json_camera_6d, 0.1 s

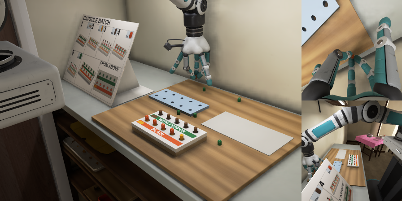R 167 -95 1132, 8 91 41, 79 -31 53, 7, tips 0 -11 146, 97 -32 142, 8 10 147, -7 9 146, -98 -32 141. Base. Camera 451, -8 -91 -41
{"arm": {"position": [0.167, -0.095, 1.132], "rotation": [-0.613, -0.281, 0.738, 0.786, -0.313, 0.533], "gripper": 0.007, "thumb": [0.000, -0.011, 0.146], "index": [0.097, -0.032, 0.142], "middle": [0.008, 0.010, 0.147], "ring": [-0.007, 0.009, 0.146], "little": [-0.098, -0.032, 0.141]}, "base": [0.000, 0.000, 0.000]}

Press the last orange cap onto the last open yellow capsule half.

{"arm": {"position": [0.159, -0.104, 1.092], "rotation": [-0.615, -0.281, 0.737, 0.785, -0.310, 0.537], "gripper": 0.000, "thumb": [0.000, -0.002, 0.141], "index": [0.100, -0.033, 0.139], "middle": [0.002, 0.003, 0.142], "ring": [-0.001, 0.004, 0.142], "little": [-0.093, -0.030, 0.144]}, "base": [0.000, 0.000, -0.001]}
